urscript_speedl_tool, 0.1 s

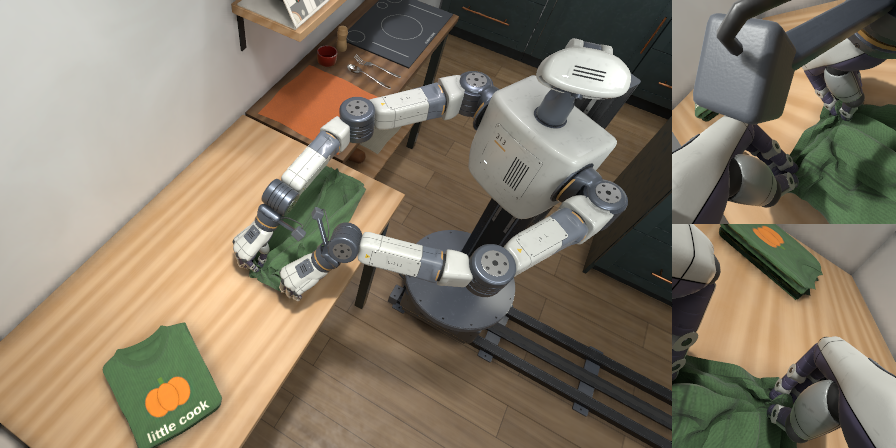R -142 1096 592, 2 100 -8, -78 -3 -63, 2, tips 15 30 124, 21 47 124, 2 47 125, -13 47 122, -27 49 110. L -38 1067 534, -9 99 11, 89 3 45, 0, tips 15 -39 125, 21 -50 126, 4 -50 125, -13 -47 122, -27 -49 109. Base. Camera 1917, 6 83 56, 100 -7 0

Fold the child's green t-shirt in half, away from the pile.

speedl(in_tool([-0.011, -0.018, -0.054, 0.00, 0.00, 0.00]), a=5) # right
rq_move(255) # right
set_thumb([0.000, 0.000, 0.000]) # right
set_index([0.000, 0.000, 0.000]) # right
set_middle([-0.002, -0.009, -0.006]) # right
set_ring([0.000, 0.000, 0.000]) # right
set_little([0.000, 0.000, 0.000]) # right
speedl(in_tool([0.012, 0.010, -0.022, 0.00, 0.00, 0.00]), a=5) # left
rq_move(254) # left
set_thumb([0.000, 0.000, 0.000]) # left
set_index([0.000, 0.000, 0.000]) # left
set_middle([0.000, 0.000, 0.000]) # left
set_ring([0.000, 0.000, 0.000]) # left
set_little([0.000, 0.000, 0.000]) # left
set_base([0.000, 0.000, 0.00])
